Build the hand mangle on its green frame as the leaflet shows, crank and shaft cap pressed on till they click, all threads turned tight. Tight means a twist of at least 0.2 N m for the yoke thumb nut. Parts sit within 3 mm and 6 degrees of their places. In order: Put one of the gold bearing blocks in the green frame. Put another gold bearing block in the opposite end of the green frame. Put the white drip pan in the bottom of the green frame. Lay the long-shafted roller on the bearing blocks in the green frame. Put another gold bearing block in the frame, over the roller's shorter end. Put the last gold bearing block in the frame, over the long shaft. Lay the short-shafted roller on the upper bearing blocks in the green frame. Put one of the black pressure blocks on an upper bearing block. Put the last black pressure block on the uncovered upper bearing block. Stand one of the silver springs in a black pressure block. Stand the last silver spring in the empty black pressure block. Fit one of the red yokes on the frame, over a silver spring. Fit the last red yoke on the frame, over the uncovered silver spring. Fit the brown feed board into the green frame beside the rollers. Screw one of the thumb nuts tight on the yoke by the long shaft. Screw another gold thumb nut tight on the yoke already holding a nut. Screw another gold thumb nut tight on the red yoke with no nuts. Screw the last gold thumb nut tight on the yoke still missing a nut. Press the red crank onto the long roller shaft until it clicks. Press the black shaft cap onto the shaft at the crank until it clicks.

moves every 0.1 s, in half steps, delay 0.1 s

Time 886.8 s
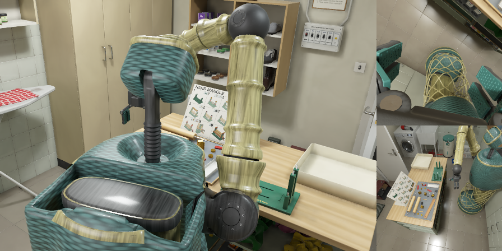C524 R458644564499600500596501473112e546535500

hold
B500500503
B500500509
B500500518
B500500528
R497500501 B500500538
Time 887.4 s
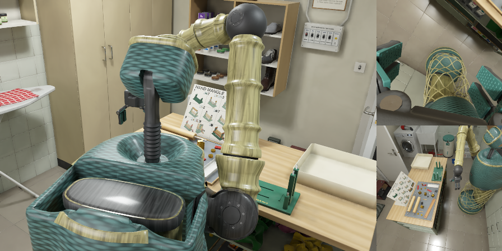C524 R451644562499600500598501478112e542535503

B500500546
R496500498 B500500553
B500500559
B500500566
B500500571
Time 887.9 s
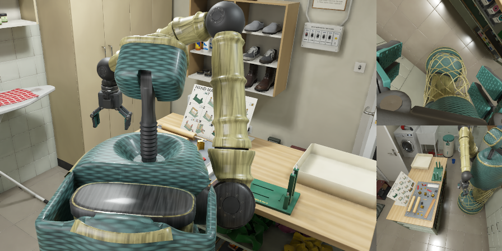C524 R424644554499600500600501499112e526535514

B500500576
R498500499 B500500580
B500500581
B500500582
B500500582
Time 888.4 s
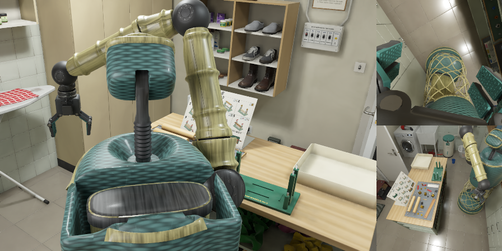C524 R391644532500600499596500528112e499535524

B500500580
B500500578
B500500575
B500500571
B500500564
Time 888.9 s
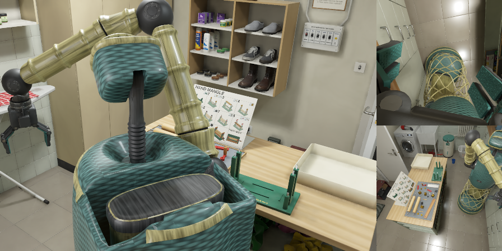C524 R366644502500600500584500554112e472535526

B500500559
R502500501 B500500552
B500500544
B500500535
B500500526
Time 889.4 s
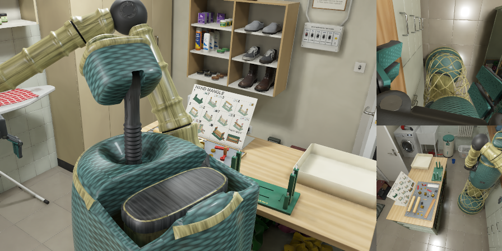C524 R355644480500600500573500569112e455535523

R501498503 B500500517
B500500508
B503500502
R502500501 B508500500
B515500499
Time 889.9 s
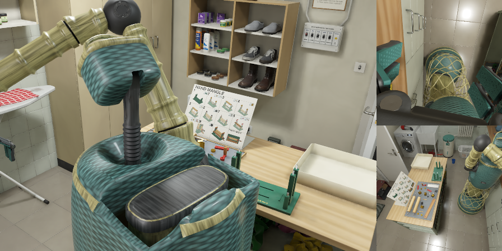C524 R353644477500600500570500571112e451535523

B521500500
B528500500
B534500500
B540500500
B546500500
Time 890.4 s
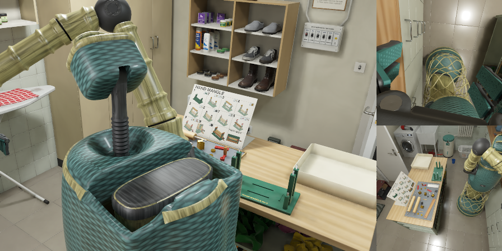C524 R341644489500600500570501571112e440535535

B552500500
B556500500
B560500500
B564500500
B568500500
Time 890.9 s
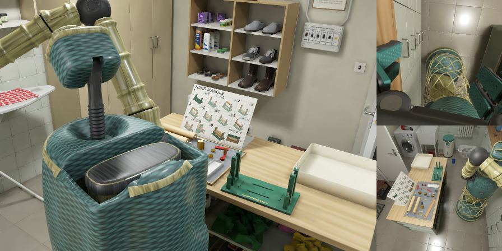C524 R319644511500600500570501571112e418535557

B569500501
B572500501
B572500500
B573500500
B573500501
